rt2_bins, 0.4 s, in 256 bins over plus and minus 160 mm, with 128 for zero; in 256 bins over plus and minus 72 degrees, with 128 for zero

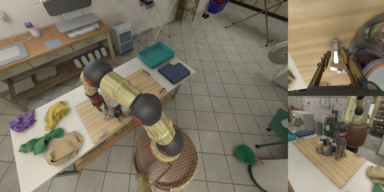R 606 190 59, 0 0 -100, -12 -99 0, 40. Camera 35 154 1003, 42 -31 -85, -59 -80 1

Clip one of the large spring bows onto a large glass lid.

0 129 128 127 128 128 128 239
